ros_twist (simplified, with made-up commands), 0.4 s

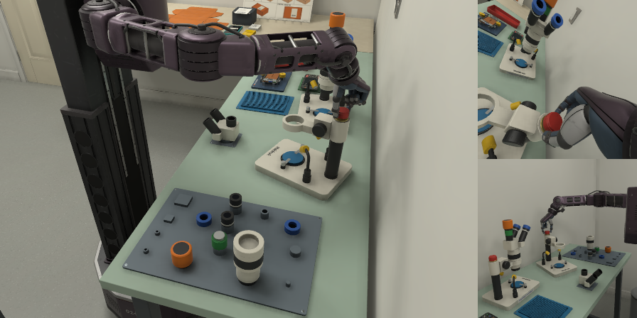R 625 -75 215, -3 -2 -100, 52 85 -3, 21, tips 14 16 105, 12 62 106, 6 38 58, -8 35 52, -19 34 47. Base. Camera 619 -914 651, -23 78 -59, 96 29 0

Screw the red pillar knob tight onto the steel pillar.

twist: {linear: {x: 0.000, y: 0.000, z: 0.000}, angular: {x: 0.00, y: 0.00, z: 0.00}}
gripper: {position: 0.010}
thumb: {thumb_x: -0.035, thumb_y: 0.024, thumb_z: -0.001}
index: {index_x: 0.035, index_y: -0.022, index_z: -0.001}
middle: {middle_x: 0.000, middle_y: 0.000, middle_z: 0.000}
ring: {ring_x: 0.000, ring_y: 0.000, ring_z: 0.000}
little: {little_x: 0.000, little_y: 0.000, little_z: 0.000}
cmd_vel: {linear: {x: 0.000, y: 0.000}, angular: {z: 0.000}}
